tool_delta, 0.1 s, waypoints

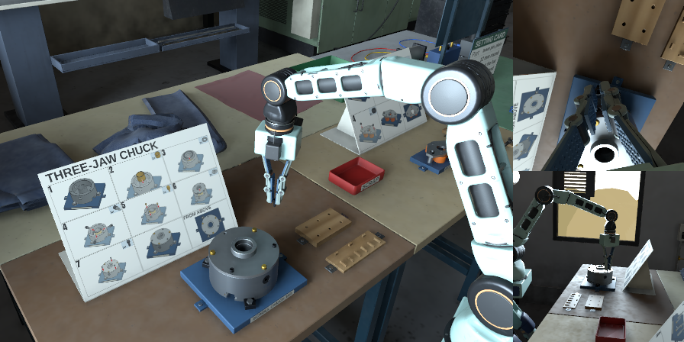R 62 645 876, 0 100 -1, 95 0 -31, 8. Camera 805, 1 55 83, 100 -3 0

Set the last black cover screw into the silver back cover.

R477485501500500472492
